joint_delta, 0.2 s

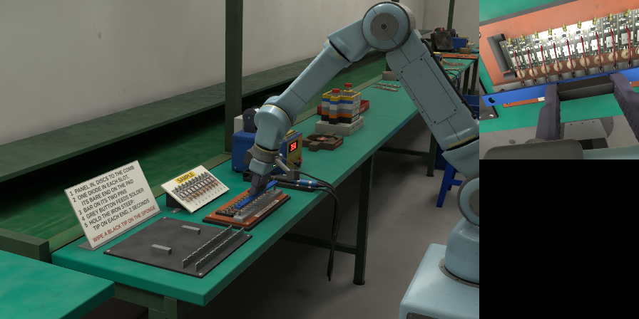R joints 2 30 6 108 -15 30 1, 591 15 62, 27 0 -96, 0 -100 0, 49. Torso joints 378. Base. Camera -7 1282 546, 43 -86 -28, -89 -45 1

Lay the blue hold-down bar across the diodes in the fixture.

R492506492505497488510491 B500500500
